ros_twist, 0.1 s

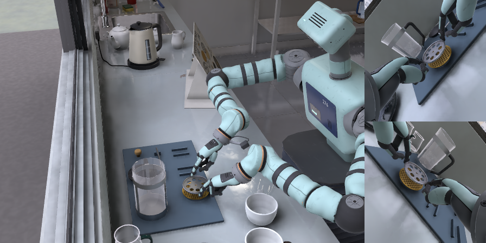R 545 10 37, 13 6 -99, 98 15 13, 0, tips 28 66 79, 24 93 102, 4 34 54. L 550 147 36, 12 -6 -99, -97 21 -13, 0, tips 28 -66 79, 24 -90 103, 5 -34 54. Base. Camera 866 1032 889, -20 -83 -52, -97 25 -2

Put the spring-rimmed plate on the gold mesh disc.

right_twist: {linear: {x: -0.007, y: 0.002, z: -0.017}, angular: {x: 0.00, y: 0.00, z: 0.00}}
right_gripper: {position: 0.000}
right_thumb: {thumb_x: 0.000, thumb_y: 0.000, thumb_z: 0.000}
right_index: {index_x: 0.000, index_y: 0.000, index_z: 0.000}
right_middle: {middle_x: 0.000, middle_y: 0.000, middle_z: 0.000}
left_twist: {linear: {x: -0.002, y: 0.002, z: -0.011}, angular: {x: 0.00, y: 0.00, z: 0.00}}
left_gripper: {position: 0.000}
left_thumb: {thumb_x: 0.000, thumb_y: 0.000, thumb_z: 0.000}
left_index: {index_x: 0.000, index_y: 0.000, index_z: 0.000}
left_middle: {middle_x: 0.000, middle_y: 0.000, middle_z: 0.000}
cmd_vel: {linear: {x: 0.000, y: 0.000}, angular: {z: 0.00}}
